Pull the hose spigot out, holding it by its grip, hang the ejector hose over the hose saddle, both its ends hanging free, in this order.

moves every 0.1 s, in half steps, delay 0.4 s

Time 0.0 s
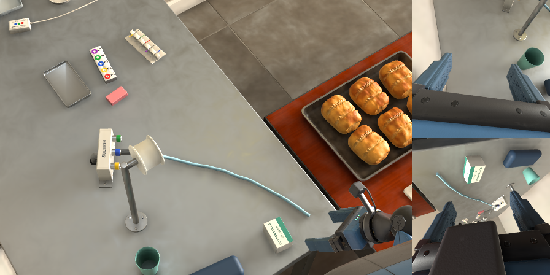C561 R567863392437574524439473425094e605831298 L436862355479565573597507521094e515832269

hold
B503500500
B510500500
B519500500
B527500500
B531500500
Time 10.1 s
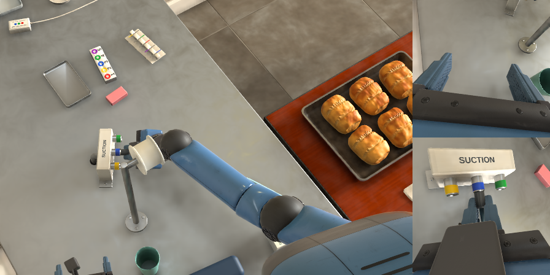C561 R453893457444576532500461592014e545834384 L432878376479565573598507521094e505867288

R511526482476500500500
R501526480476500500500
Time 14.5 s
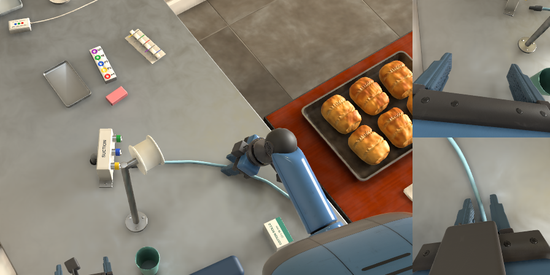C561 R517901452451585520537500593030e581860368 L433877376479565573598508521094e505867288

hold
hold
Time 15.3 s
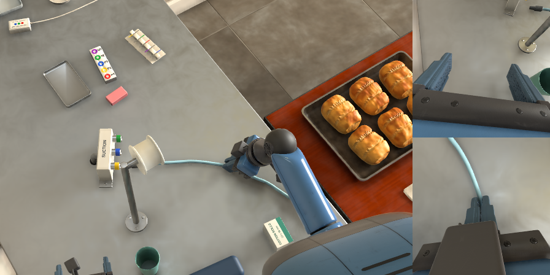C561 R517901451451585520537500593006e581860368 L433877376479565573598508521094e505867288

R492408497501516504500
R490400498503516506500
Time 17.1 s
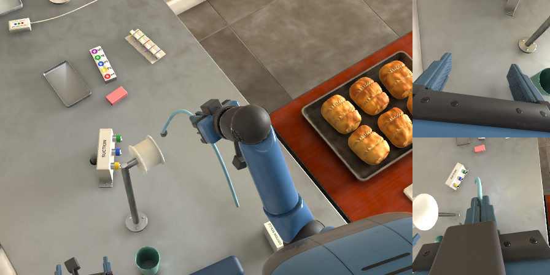C561 R495821439456574551578504562006e551843378 L433877376479565573598508521094e505867288

R482482489501504501500
R492490494
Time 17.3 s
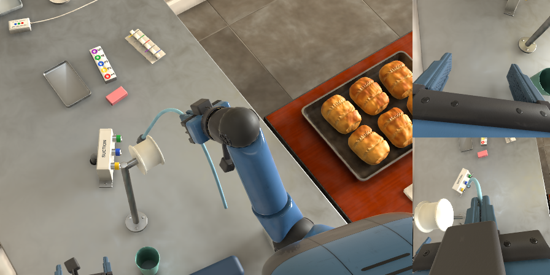C561 R490816437457573553581505559006e547840378 L433877376479565573598508521094e505867288

hold
hold
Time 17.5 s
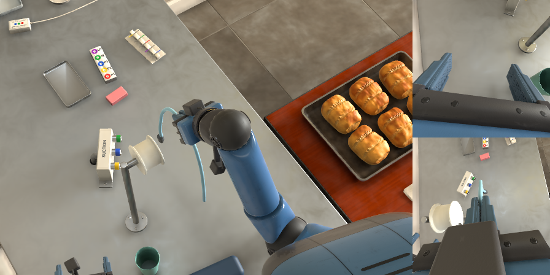C561 R487813435458572555583506556006e544838377 L433877376479565573598508521094e505867288

hold
hold
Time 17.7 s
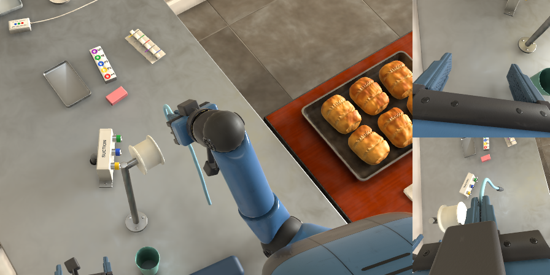C561 R485811434458572555583506555006e543837376 L433877376479565573598508521094e505867288

hold
hold
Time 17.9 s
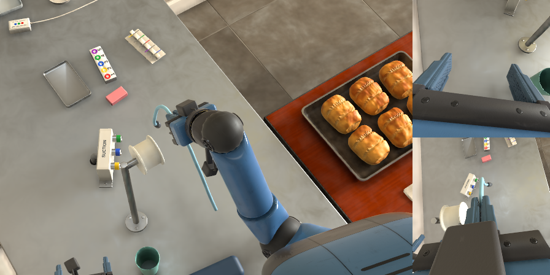C561 R485811434458572555583506555006e543837376 L433877376479565573598508521094e505867288

R479500486
R458502471499502499500
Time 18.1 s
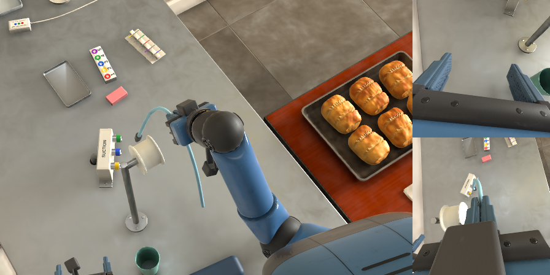C561 R486811434458572555583506555006e543837376 L433877376479565573598508521094e505867288

R449500465
R451502466
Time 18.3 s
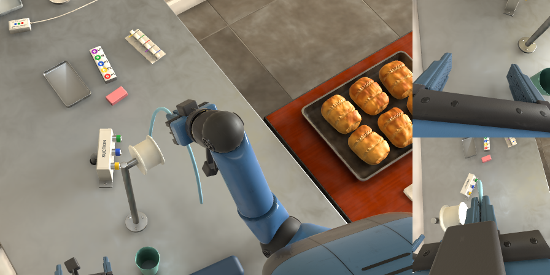C561 R485811434458572555583506555006e543837376 L433877376479565573598508521094e505867288

R458506471499498499500
R466510477
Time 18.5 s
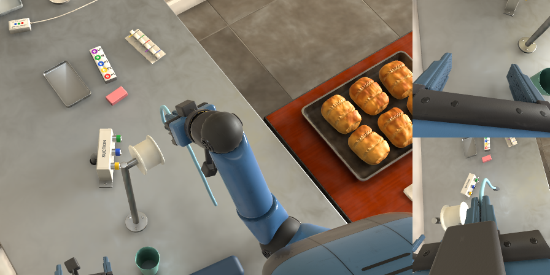C561 R482811432458572555583506555006e540836374 L433877376479565573598508521094e505867288

R478514485500500500500
R486520491
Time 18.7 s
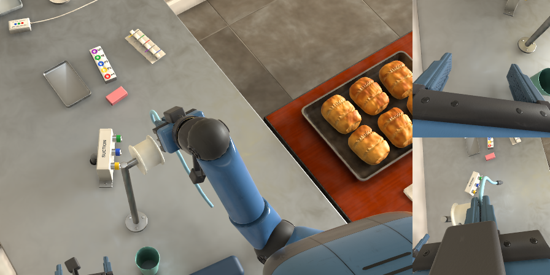C561 R477811428459572555584506554006e537835372 L433877376479565573598508521094e505867288

R493522495
R499520499
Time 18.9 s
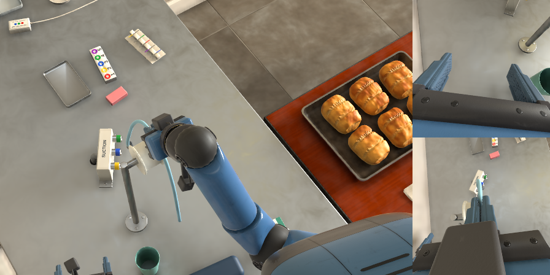C561 R471813424459573555583506555006e536835370 L433877376479565573598508521094e505867288

R501512499
hold
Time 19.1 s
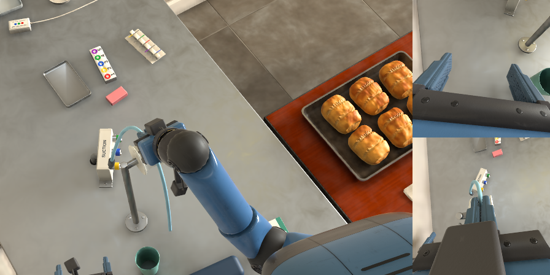C561 R470814423459573555584505555006e536836368 L433877376479565573598508521094e505867288

hold
R500500500499500499510
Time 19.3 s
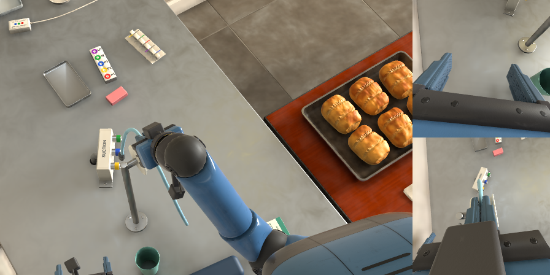C561 R469817423459573555584505555006e537837368 L433877376479565573598508521094e505867288

hold
R500500500500500500500
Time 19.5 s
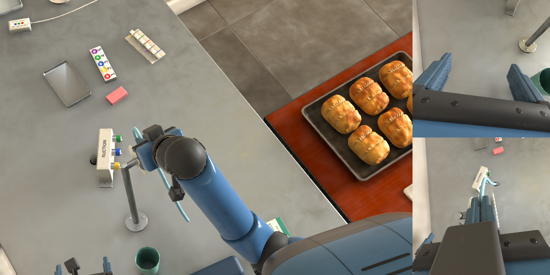C561 R469818423459573555583505555006e537838367 L433877376479565573598508521094e505867288

hold
hold
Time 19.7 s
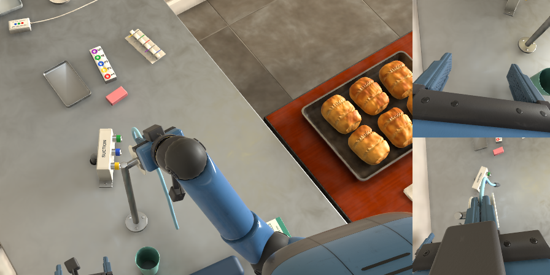C561 R469818423459573555583505555006e537837367 L433877376479565573598508521094e505867288

hold
R503496500
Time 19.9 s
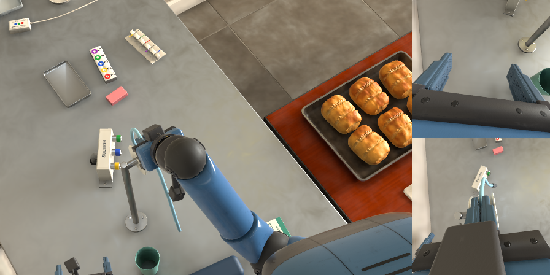C561 R469818423460573555584505555006e537837368 L433877376479565573598508521094e505867288

R504476502
R511458506501500501511
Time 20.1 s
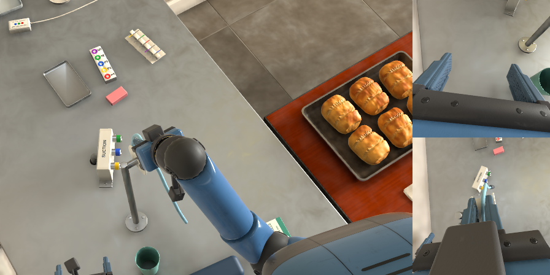C561 R469818423459573555583505555016e537837367 L433877376479565573598508521094e505867288

R532462520503500503500
R555478537503500503525
